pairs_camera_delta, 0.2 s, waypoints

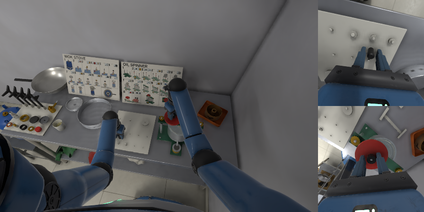R 77 48 841, 0 58 81, 79 -50 36, 33. L -252 191 994, 0 58 81, -98 -14 10, 32. Base. Camera 951, 0 -58 -81

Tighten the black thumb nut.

R: position x=+1 y=+0 z=+0 rotation rx=+0.0 ry=-10.2 rz=-14.2 | L: position x=+0 y=+0 z=+0 | base forward=+0 left=+0 turn_left=+0.0
